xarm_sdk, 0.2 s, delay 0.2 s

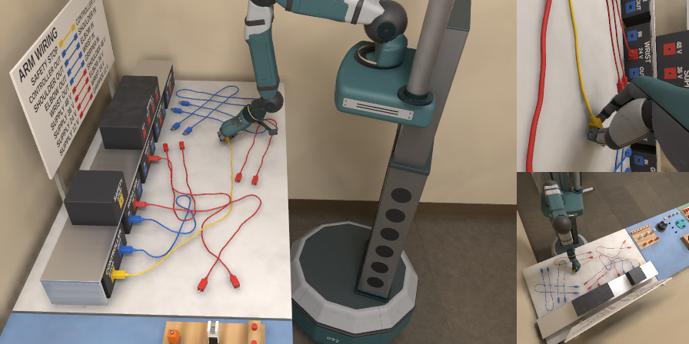R 511 69 814, 41 -38 -83, 68 73 1, 3, tips 15 34 125, 16 61 126, 7 44 69. Base. Camera -21 1272 1814, 24 -71 -66, -94 -34 1
arm.set_servo_cartesian([510.7, 69.3, 814.5, 179.5, 34.1, 136.7])
arm.set_gripper_position(29)
arm.move_thumb(14.9, 34.3, 124.9)
arm.move_index(15.7, 61.2, 125.9)
arm.move_middle(6.6, 43.9, 68.6)
base.move(0.0, 0.0, 0.0)

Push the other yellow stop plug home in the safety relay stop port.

arm.set_servo_cartesian([509.3, 69.5, 811.3, 179.6, 48.1, 145.9])
arm.set_gripper_position(0)
arm.move_thumb(15.7, 38.9, 123.8)
arm.move_index(16.5, 56.3, 124.7)
arm.move_middle(6.5, 43.8, 68.7)
